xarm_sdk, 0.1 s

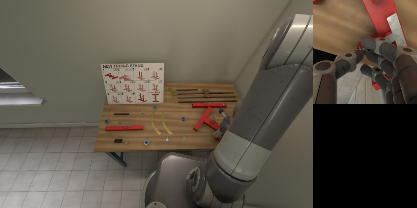R 385 -152 73, 0 0 -100, 52 -85 0, 5, tips 0 -15 175, 30 2 172, 0 13 178, -30 2 172. Base. Camera 10 171 860, 54 12 -83, 22 -98 0
arm.set_servo_cartesian([384.9, -152.1, 73.0, 179.9, 0.0, 31.6])
arm.set_gripper_position(26)
arm.move_thumb(0.0, -14.8, 175.0)
arm.move_index(30.3, 2.1, 172.1)
arm.move_middle(0.0, 13.1, 177.6)
arm.move_ring(-30.3, 2.2, 172.1)
base.move(0.0, 0.0, 0.0)

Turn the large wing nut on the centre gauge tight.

arm.set_servo_cartesian([384.9, -152.1, 92.9, 179.9, 0.1, 35.6])
arm.set_gripper_position(37)
arm.move_thumb(0.0, -17.8, 177.0)
arm.move_index(30.3, 2.3, 172.8)
arm.move_middle(0.0, 13.6, 177.6)
arm.move_ring(-30.3, 2.1, 172.0)
